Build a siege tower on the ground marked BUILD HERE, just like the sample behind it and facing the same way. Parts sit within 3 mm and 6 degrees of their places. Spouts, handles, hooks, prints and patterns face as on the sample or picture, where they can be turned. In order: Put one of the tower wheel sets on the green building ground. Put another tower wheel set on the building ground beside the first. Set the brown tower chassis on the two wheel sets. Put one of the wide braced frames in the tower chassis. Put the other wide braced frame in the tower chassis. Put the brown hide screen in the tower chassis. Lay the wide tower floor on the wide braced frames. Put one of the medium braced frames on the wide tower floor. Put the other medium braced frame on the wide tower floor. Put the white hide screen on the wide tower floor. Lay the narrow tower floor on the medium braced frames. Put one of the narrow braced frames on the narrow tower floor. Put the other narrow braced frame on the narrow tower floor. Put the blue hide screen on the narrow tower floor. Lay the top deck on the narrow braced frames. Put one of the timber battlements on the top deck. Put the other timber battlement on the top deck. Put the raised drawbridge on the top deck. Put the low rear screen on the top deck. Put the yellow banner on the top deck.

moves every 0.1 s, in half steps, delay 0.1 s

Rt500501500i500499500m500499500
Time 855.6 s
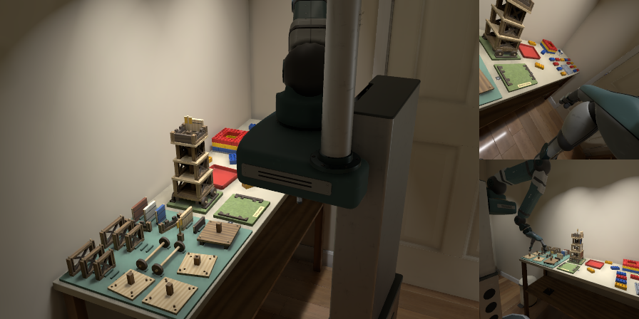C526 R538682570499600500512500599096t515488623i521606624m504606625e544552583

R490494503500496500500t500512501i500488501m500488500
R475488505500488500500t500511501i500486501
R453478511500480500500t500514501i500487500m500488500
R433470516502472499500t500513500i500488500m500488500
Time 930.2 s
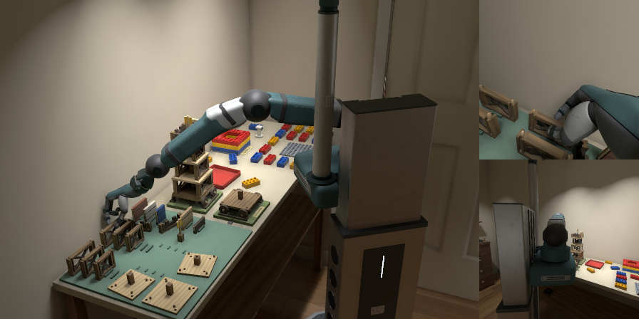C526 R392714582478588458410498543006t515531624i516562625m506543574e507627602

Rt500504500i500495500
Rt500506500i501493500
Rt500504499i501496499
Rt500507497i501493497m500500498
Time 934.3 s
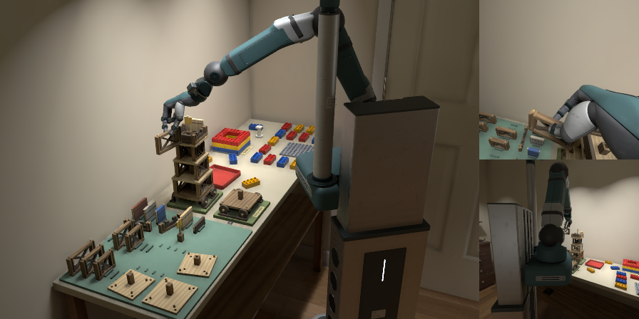C526 R439649611471588463420499560001t515535624i516557625m507545563e559569609

R501500502 B466501471
B461501467
B455501463
B450502458
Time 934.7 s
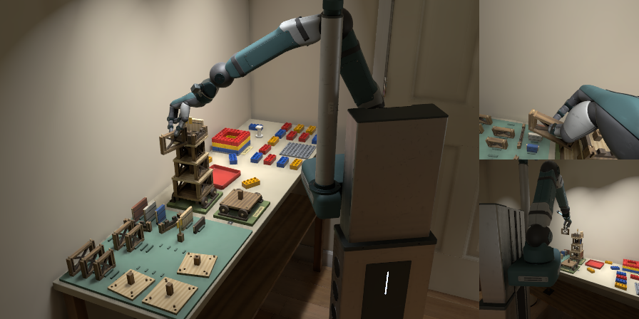C526 R444649610468588466426499567001t515535624i516557625m507545563e562569598

B446502453
B443503450
Rt502510497 B439503446
B435503444
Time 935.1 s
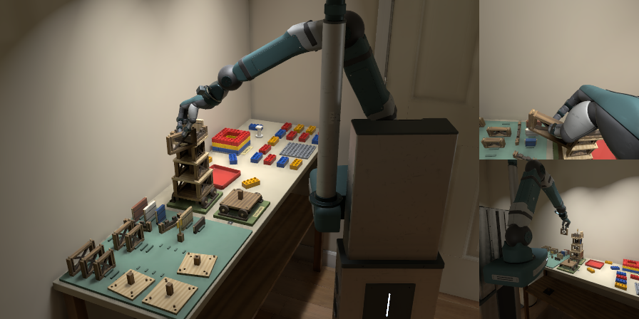C526 R451649609463588471437499577001t515535624i516557625m507545563e566569580

R500498500 B432504442
B430504439
R501500502 B428504438
B426504437
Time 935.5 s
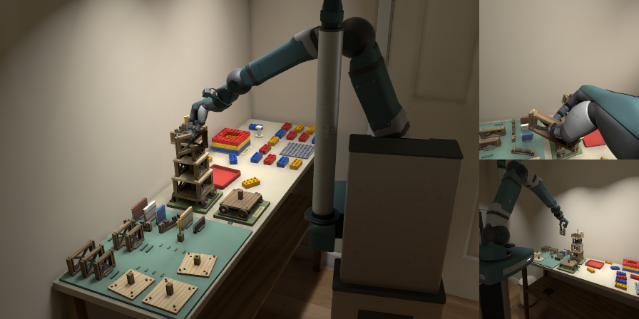C526 R458649604459588478451499587001t516535624i516557625m507545563e568569557

R500500500 B425505435
B424505434
B425505436
B425505436
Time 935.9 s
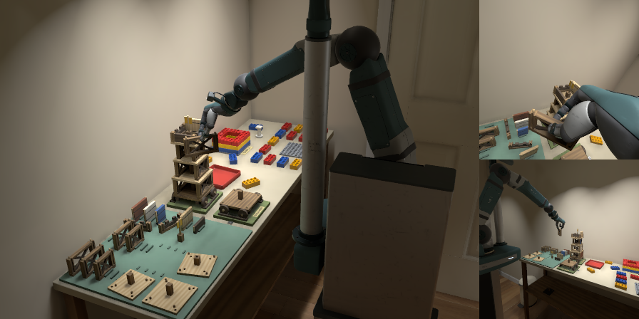C526 R466649599455588486469499595001t516535624i516557625m507545563e564569530

B426505437
B427505438
B429504440
B431504442
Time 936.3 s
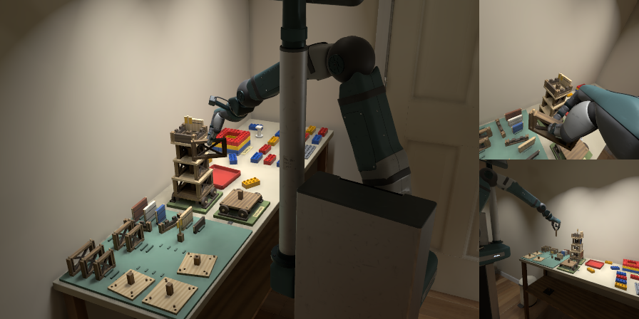C526 R473649591453588495488499599001t516535624i516557625m507545563e556569506

B433504443
B437504445
B441503450
B445503454
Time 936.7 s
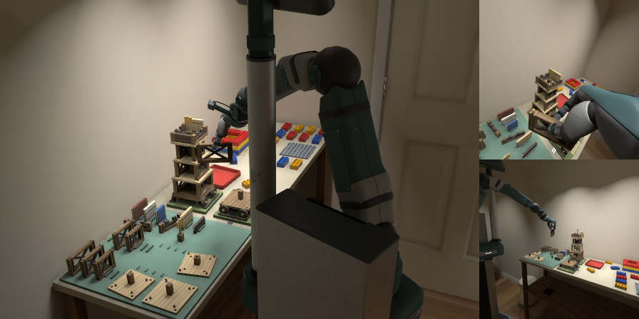C526 R477649584453588503505499600001t516535624i516557625m507545563e544569485

B448503457
R500500500 B453502461
R500500500 B458502467
B464502471
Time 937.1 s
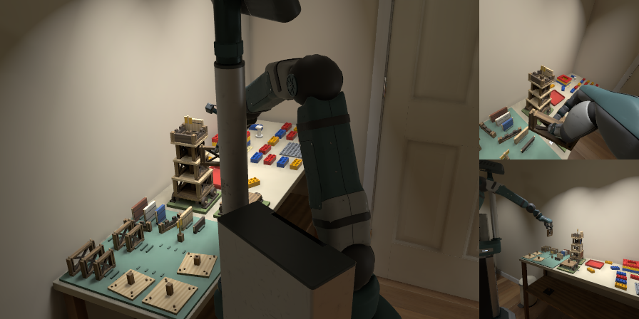C526 R479649578454588509518499598001t516535624i516557625m507545563e532569471

B469501476
B475501482
R497500499 B481501487
R500500500 B486501490
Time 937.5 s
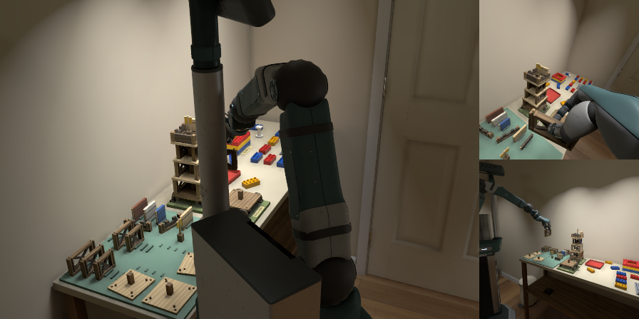C526 R480649574455588513525499597001t516535624i516557625m507545563e524569463

B492501495
B497501500
B500501510
B501501523
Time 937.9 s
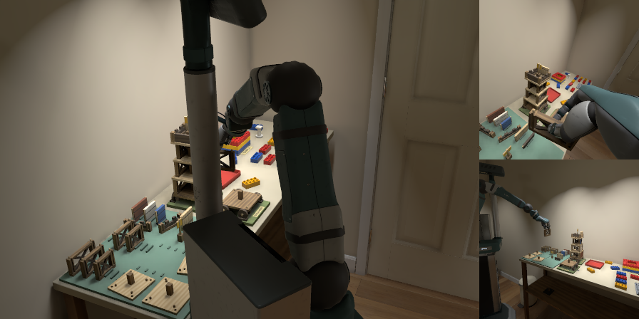C526 R478649573455588513526499597001t516535624i516557625m507545563e522569460

R497500499 B500501539
B500501551
R497500499 B500501562
B500501570
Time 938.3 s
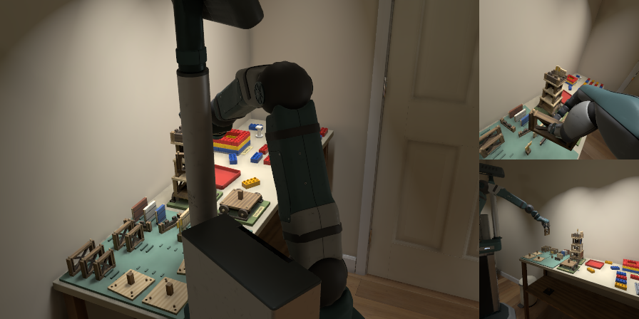C526 R460649567453588507513499599001t516535624i516557625m507545563e518569461

B499501573
R499498498 B499501574
B500501571
B500501564
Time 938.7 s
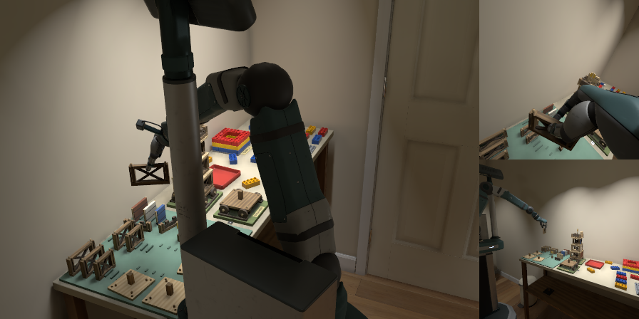C526 R430649551453588497492499600001t516535624i516557625m507545563e509569460

B499501554
B499501542
R502500499 B499501529
B499501514
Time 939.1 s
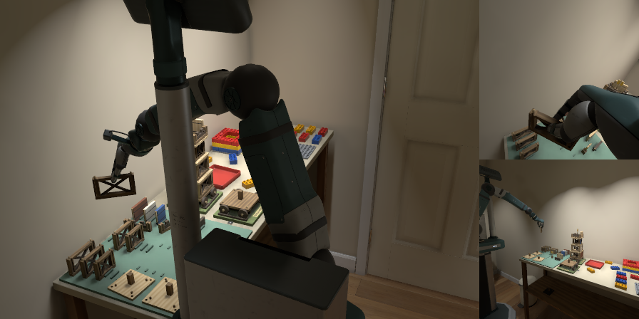C526 R412649536454588490477499597001t516535624i516557625m507545563e503569458

R504500502
hold
hold
hold
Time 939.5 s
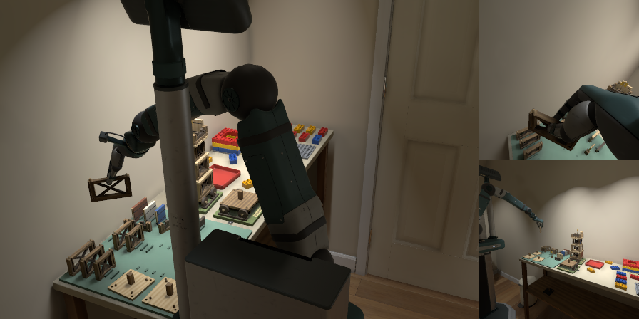C526 R411649535454588489476499597001t516535624i516557625m507545563e502569457

R515506514500504500500 B500500500
R531514533500508500500
R547524553500514500500
R560528567500516500500
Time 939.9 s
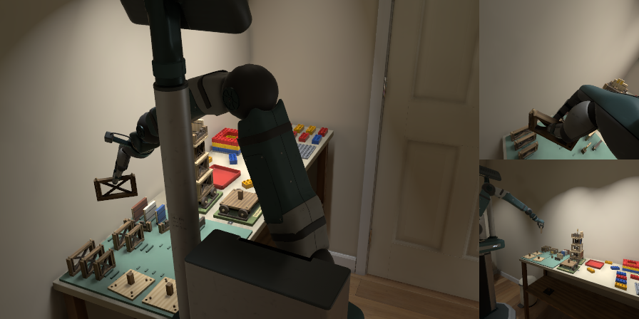C526 R415651539454588491479499598001t516535624i516557625m507545563e503569458

R568532573500518500500
R572534576500518500500
R573534578500518500500
R574534579500518500500
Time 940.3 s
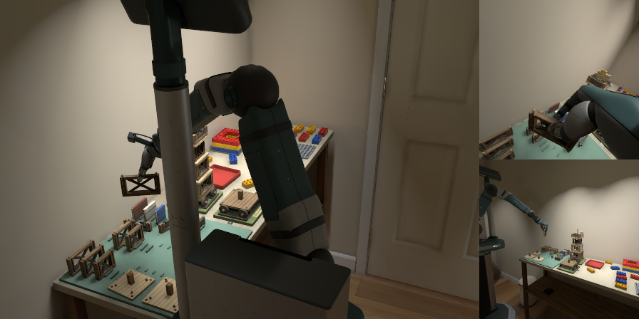C526 R428658555453588497493500600001t516535624i516557625m507545563e503571464

R574532579500518500500
R575534577502518499500
R575534577502518499500
R573534578500518500500
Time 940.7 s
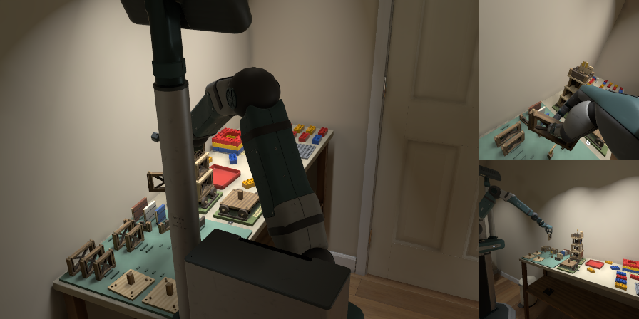C526 R443666571453588503506499600001t516535624i516557625m507545563e504574473

R574532579500518500500
R575534577502516499500
R575534577502516499500
R573532578500516500500
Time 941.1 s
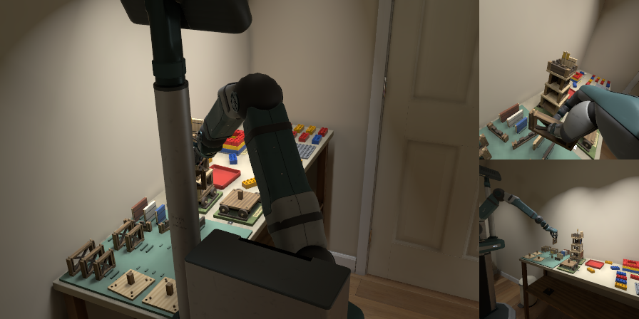C526 R458673588454589509518499598001t516535624i516557625m507545563e506580483

R573532578500516500500
R575534577502514499500
R575534577502514499500
R572534576500514500500
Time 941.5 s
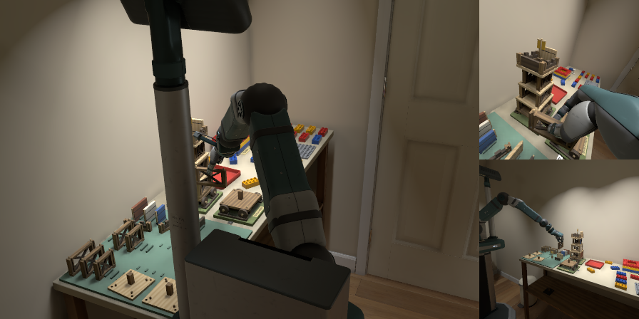C526 R472680605456589514529500596001t516535624i516557625m507545563e509589494

R572532576500514500500
R574532575502512499500
R575532577502512499500
R571536574502512499500
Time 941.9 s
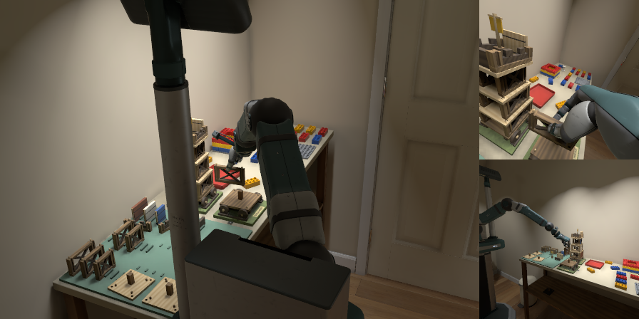C526 R487687621458589517537500593001t516535624i516557625m507545563e513600505

R560544562503510501500
R546552547503508501500
R527552526
R513544511
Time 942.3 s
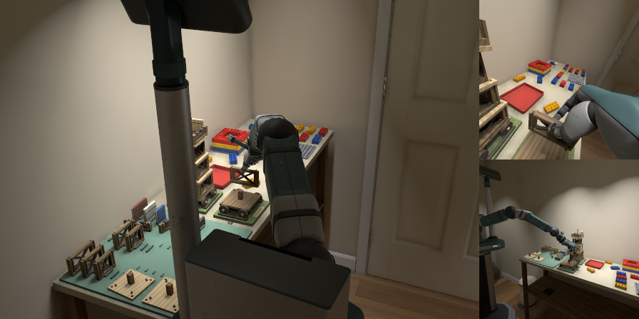C526 R498697633459589520543499590001t516535624i516557625m507545563e518616514

R504524502
R502508499500500500500
hold
hold
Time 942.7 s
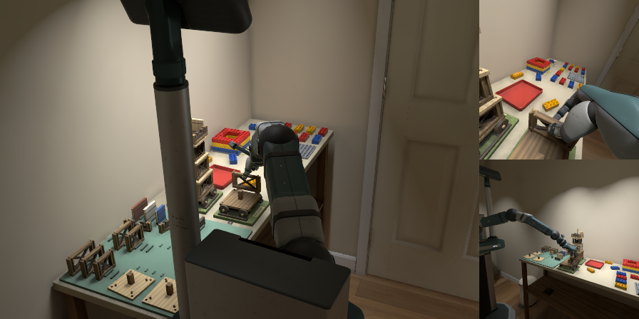C526 R499701634459589521544499590001t516535624i516557625m507545563e518620515

R497502499
R495506499502498499500
R497508499
R500508500
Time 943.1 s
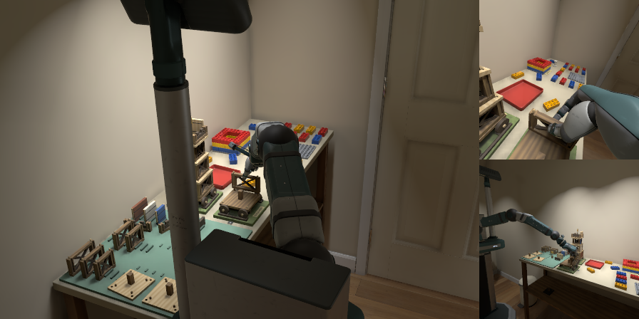C526 R498702634459589521543498590001t516535624i516557625m507545563e518621516

R500508500
R499510498
R502512499
R502512499
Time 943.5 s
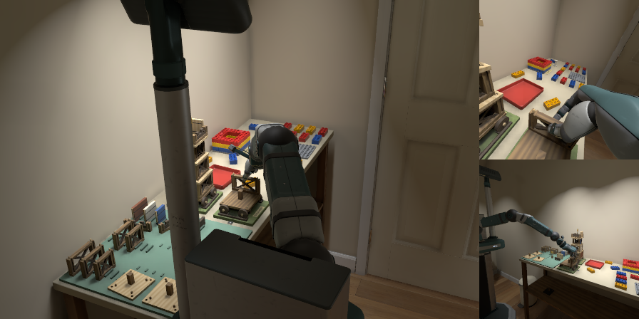C526 R498704634459589521543498590001t516535624i516557625m507545563e518622516

hold
hold
R501502502t500510497
hold
hold
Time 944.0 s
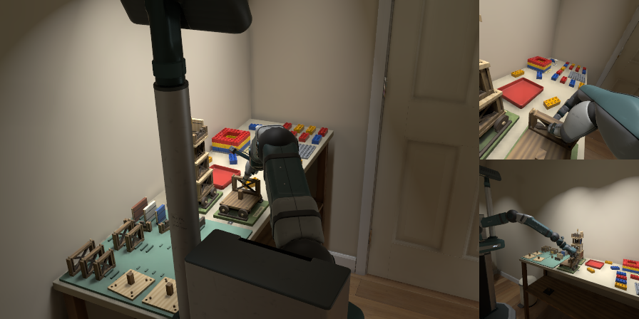C526 R498705634459589521543498590001t516535624i516557625m507545563e518622516

hold
Rt500505499i501495499
Rt501500500i500499500
Rt500498500i500502500
Rt500496500i499504500
Rt500496500i500505500
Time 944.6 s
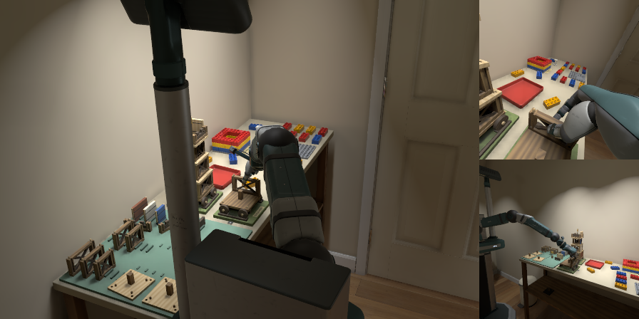C526 R498706634459589521543498590003t516534624i516559626m507545563e518623516

hold
Rt500498500i500502500m500499505
Rt499499500m500499504
Ri499501500m500499508
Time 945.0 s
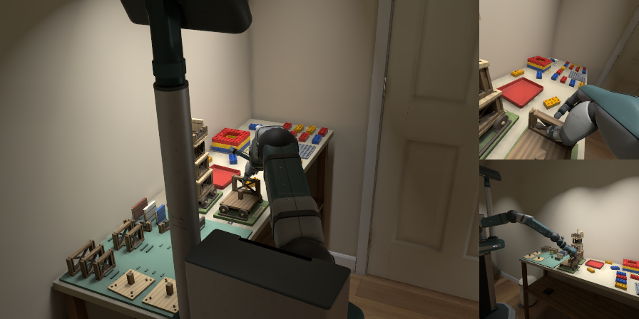C526 R498706634459589521543498590009t516530624i516564626m507544565e518623516

hold
hold
Rm500500502
R500490500m499500502
R500474500m499500502
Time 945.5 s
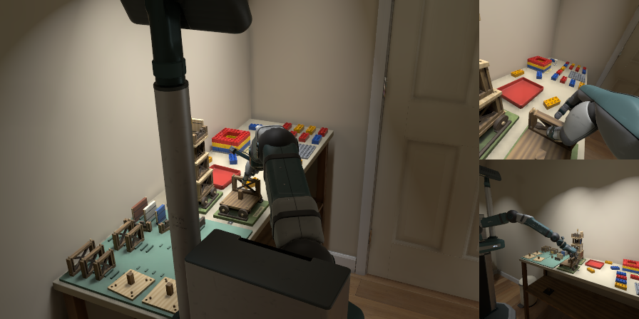C526 R498706634459589521543498590009t515530624i515564626m507543571e518623516

R497460490m500500502
R489452477498498501500
R473458453500496500500
R458478428500492500500
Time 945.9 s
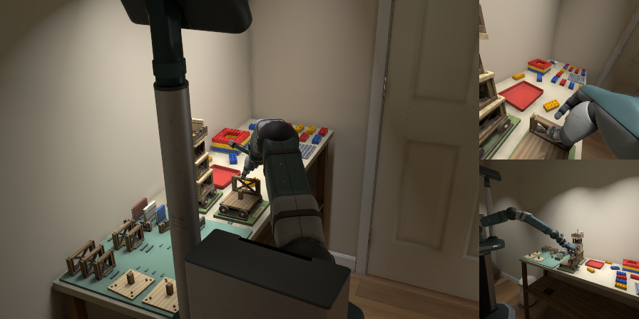C526 R497698632459589521543499590009t515530624i515565626m506543574e518616514

R447494410500490500500
R444498405498490501500
R444498405498490501500
R442500404498488501500
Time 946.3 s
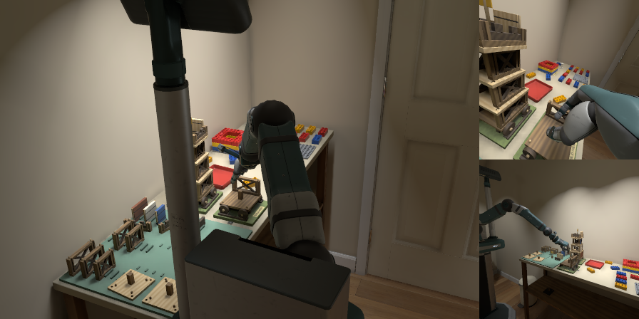C526 R488695615458589519537498593009t515530624i515565626m507543574e514601505

R442500404500488500500
R442500404500488500500
R440500405498486501500
R440498405498486501500
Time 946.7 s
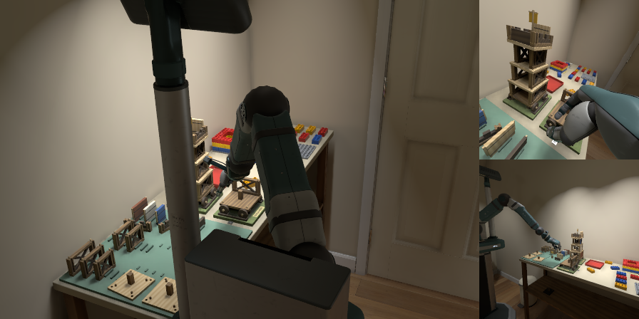C526 R476695594456588516529498596009t515530624i515565626m507543574e510590496

R440498405498486501500
R442500404498484501500
R442500404500484500500
R440500405500482500500
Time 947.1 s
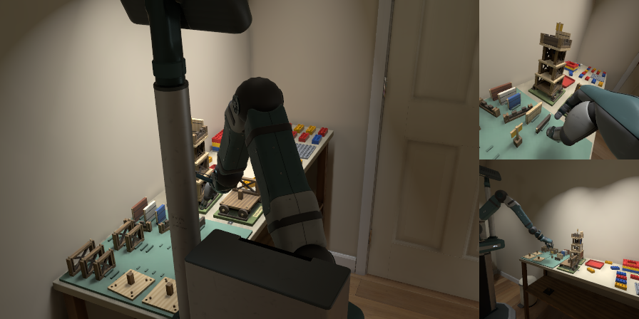C526 R465695574454588511519498598009t515530624i515565626m507543574e506583487

R440500405498482501500
R440498405498482501500
R439498404498482501500
R439498404498480501500
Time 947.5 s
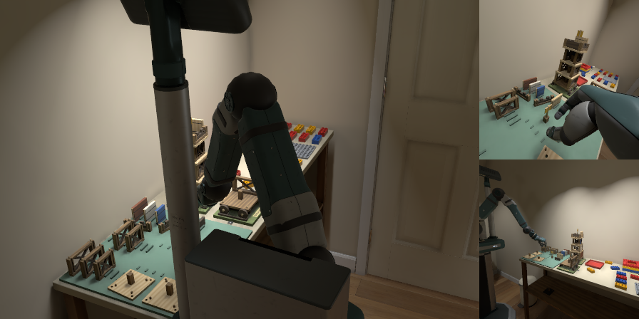C526 R453695554453588505506498600009t515530625i515565626m507543574e503578479

R441500403500478500500
R442500404500478500500
R439500404498478501500
R439498404499478503500
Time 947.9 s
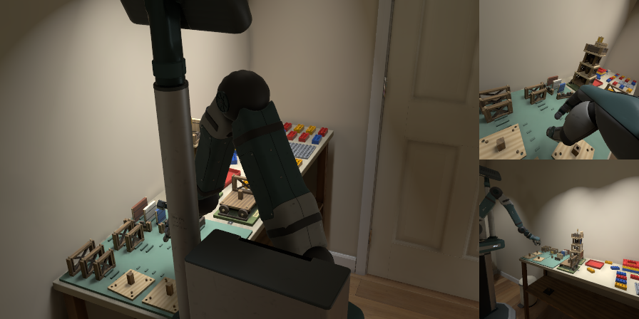C526 R442695534453588498491498600009t515530624i515565626m507543574e499575471

R441498403499476503500
R441498403498476501500
R441498403498476501500
R440500405498476501500
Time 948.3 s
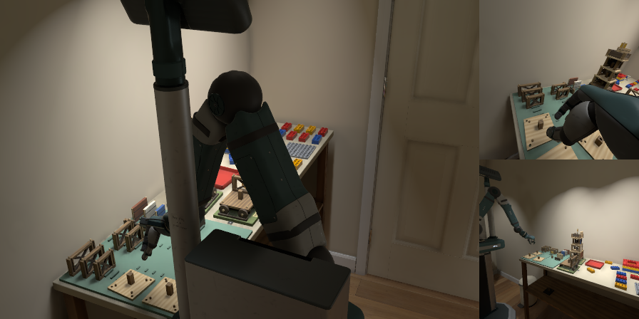C526 R430694514453588490475498597009t515530624i515565626m507543574e496573463

R449500416500478500500
R461498437500484500500
R475498461498490501500
R487500482
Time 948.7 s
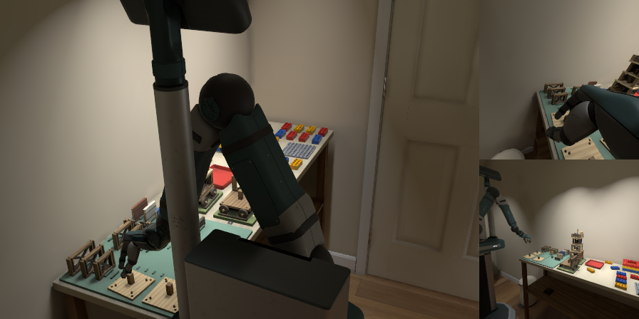C526 R420694497455588482460498592009t515530624i515565626m507543574e492572458

hold
hold
hold
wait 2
B504500501
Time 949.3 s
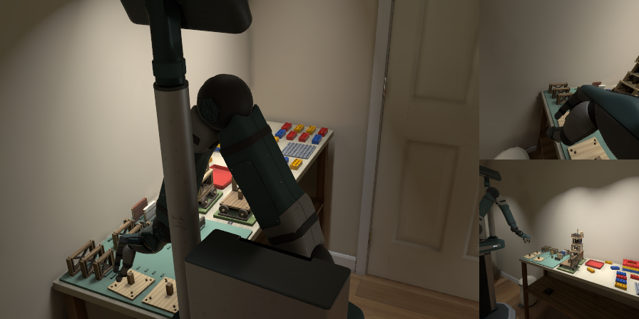C526 R419694495455587481459499591009t515530624i515565626m507543574e492573457

B510500501
B517500502
B523500503
B530500504
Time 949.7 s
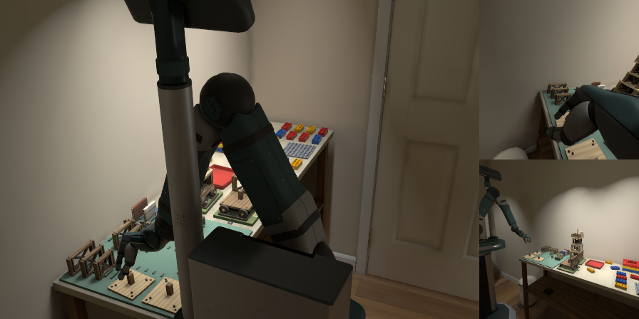C526 R420694497455587481458499591009t515530624i515565626m507543574e493573460

B537500504
B543500505
B549500507
B554500508
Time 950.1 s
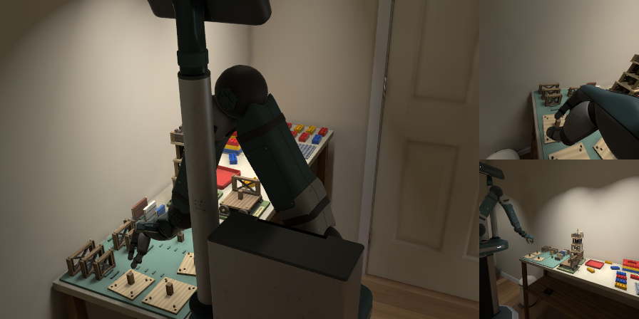C526 R426694509456587480457499590009t515530624i515565626m507543574e500573473

B558500509
B562501509
B566501510
B569501509
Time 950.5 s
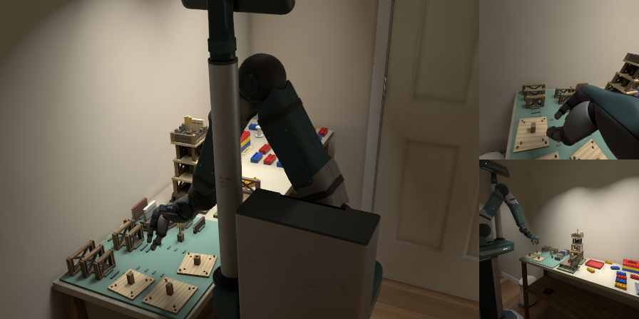C526 R436694528456587479455499589009t515530624i515565626m507543574e510573494

B572501509
B574501510
B574501510
B574501510
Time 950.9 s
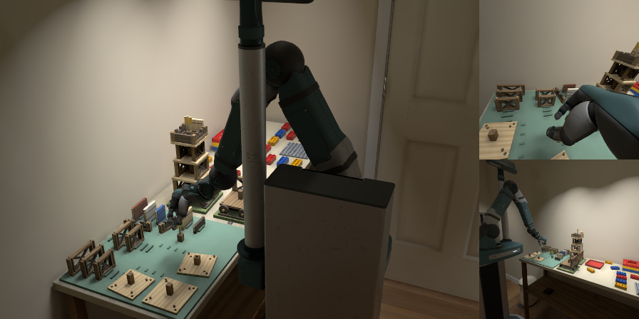C526 R447694552457587478452499588009t515530625i515565626m507543574e522573521

B574501510
B574500509
B572500509
B569501511
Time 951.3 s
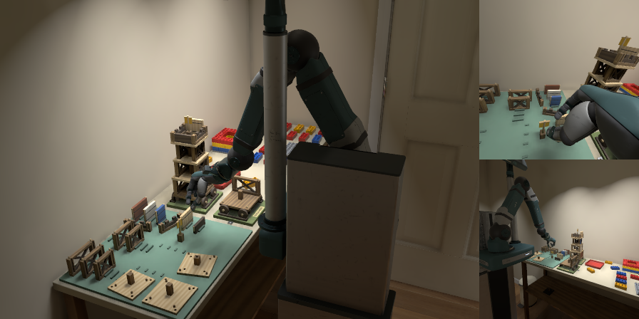C526 R458694578457587477450499586009t515530624i515565626m507543574e534573549

B566501511
B562500508
B559500507
B554500509
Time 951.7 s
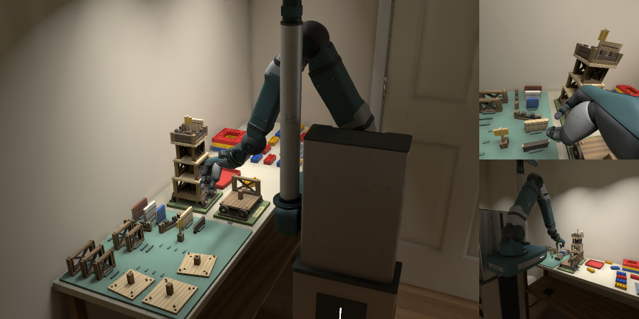C526 R467694602458587475447499585009t515530624i515565626m507543574e544573574

B549500508
B543500507
B537500506
B530500505
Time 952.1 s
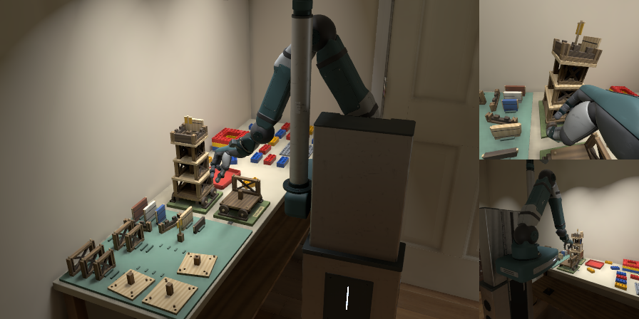C526 R473694619459587474445499584009t515530624i515565626m507543574e551573593

B524500503
B517500503
B510500502
B504500502
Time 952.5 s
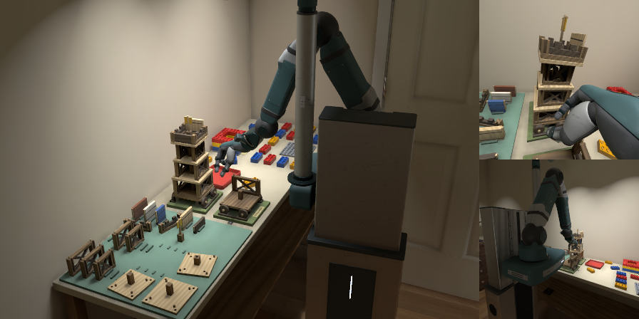C526 R476694628459587474445499583009t515530624i515565626m507543574e554573603

B501500508
B499500519
R500498500 B499500533
R499498498 B500500544
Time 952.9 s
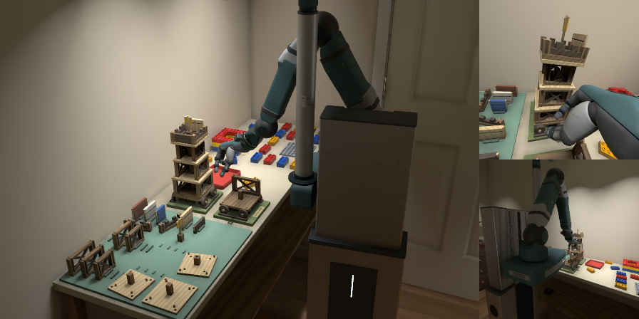C526 R475694626459587473442499582009t515530624i515565626m507543574e554573603

R499500498 B501500555
B500500563
R501500497 B500500570
B500500575
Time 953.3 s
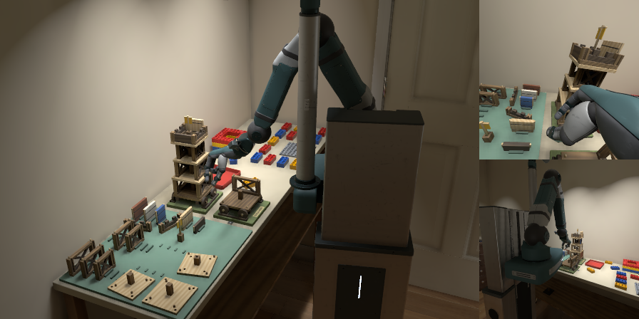C526 R468694608464587467431499572009t515530624i515565626m507543574e549573598

B500500578
B500500580
R499500498501498502500 B500500579
B500500576
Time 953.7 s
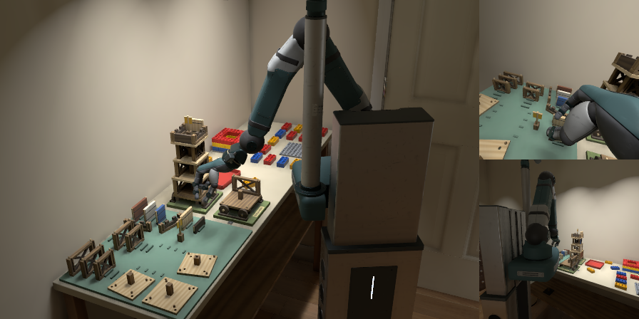C526 R463694580473587460416499554009t515530624i515565626m507543574e545572589

R500500500500500500500 B500500570
R501500502 B500500563
B500500555
B500500546
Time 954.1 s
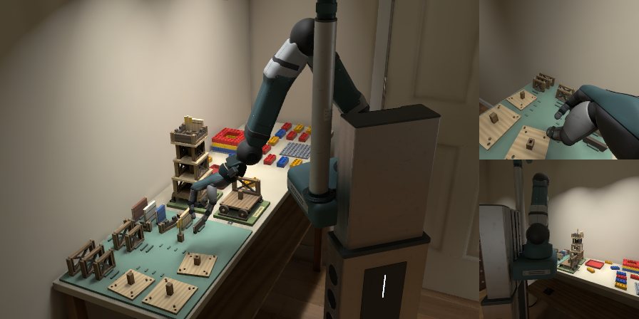C526 R464694554481587455406498535009t515530624i515565626m507543574e542573580

B500500534
R501498502 B500500522
B500500510
R499500503
